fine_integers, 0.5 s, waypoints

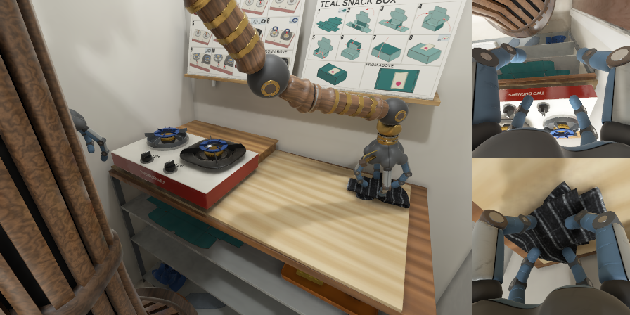R 410 -902 863, 9 -16 -98, 98 -17 11, 73, tips 0 -47 178, 46 0 178, 0 46 178, -46 0 178. L 269 138 983, 12 -7 -99, -22 97 -10, 120, tips 0 70 179, 69 0 179, 0 -69 179, -69 0 179. Base. Camera -374 -473 1362, 88 11 -47, 12 -99 -1
40970,-90240,86308,22691,19028,-517,7345,0,-4737,17803,4578,4,17751,24,4568,17758,-4559,10,17770,26852,13789,98297,-3456,30081,-1294,11963,0,7012,17892,6895,-44,17881,20,-6910,17912,-6929,-7,17906,0,0,0

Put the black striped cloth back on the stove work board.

41329,-90489,85932,22609,18963,-565,8011,0,-4980,17933,5105,-7,17879,24,5005,17915,-5007,10,17931,26845,13820,98288,-3456,30082,-1295,11984,0,7000,17890,6936,-44,17883,20,-6951,17915,-6969,-7,17908,-2,-3,-2
